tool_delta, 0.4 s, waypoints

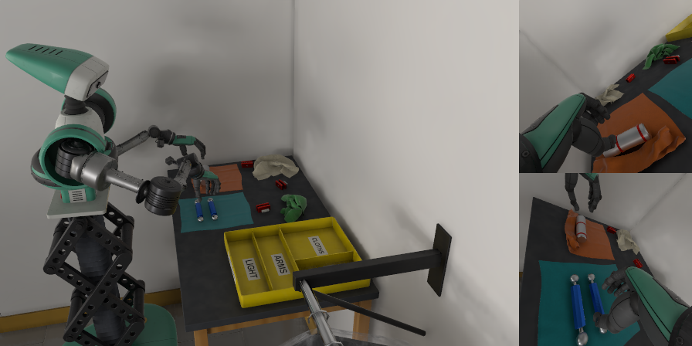R -242 978 1680, -1 100 1, 48 0 88, 46, tips 15 16 124, 22 77 126, 4 77 126, -13 77 122, -27 79 109. L -299 954 1959, 39 92 6, -91 39 -14, 30, tips 15 -24 124, 21 -70 125, 4 -69 125, -12 -70 121, -27 -71 110. Base. Camera 1069, -1 47 88, 100 3 0

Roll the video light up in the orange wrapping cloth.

R603608515495516552487t500507500i499495499m500494500r500495500l500494500 L427510531467499494504t500502500i500498500m500498500r500498500l500498500 B500500500
